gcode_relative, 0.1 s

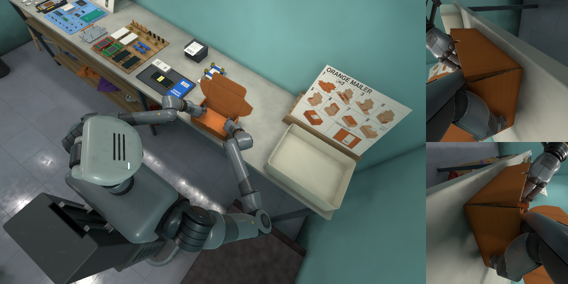R 634 -73 832, 73 2 -68, -3 100 -1, 4, tips 17 42 121, 25 62 124, 6 63 124, -14 63 120. L 612 150 834, 82 13 -56, -7 99 12, 5, tips 17 -36 123, 24 -57 124, 6 -58 123, -13 -55 121. Base. Camera 55 -236 1775, 41 19 -89, 59 -80 10

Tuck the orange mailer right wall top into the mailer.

T1 G91 G1 X-0.5 Y0.7 Z-1.1 A0.0 B-3.3 C-0.2 S0.6
T1 M100 (middle) 0.0 1.1 1.1
T2 G91 G1 X0.0 Y0.0 Z0.0 A0.0 B0.0 C0.0 S0.0
T2 M100 (ring) 0.0 1.9 -1.0
